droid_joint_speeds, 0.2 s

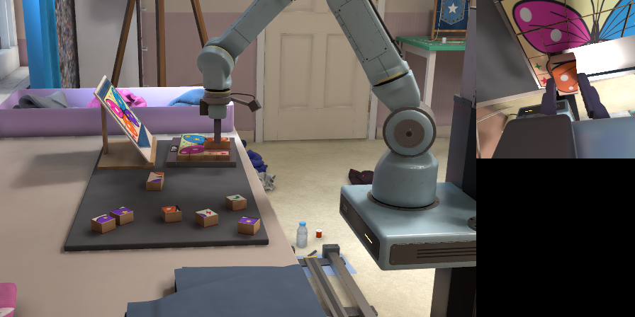R joints 22 25 5 113 -16 50 -23, 490 -141 74, 0 0 -100, -10 -100 0, 31. Torso joints 374. Camera 625 1346 482, -12 -95 -30, -99 12 1

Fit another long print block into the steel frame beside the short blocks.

[0.17, 0.05, 0.11, 0.01, 0.20, -0.05, -0.19, 0.63, 0.000]
